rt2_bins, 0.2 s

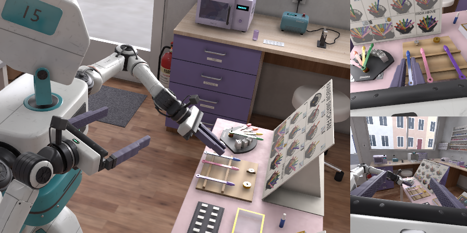R 326 -83 350, 39 92 -7, 91 -40 -12, 128. L 532 342 47, 82 1 -57, 1 -100 0, 16. Base. Camera 625 -940 963, -17 83 -53, 96 26 9

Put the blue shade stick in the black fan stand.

0 128 128 128 128 128 128 0 128 128 122 128 128 128 224 128 128 128
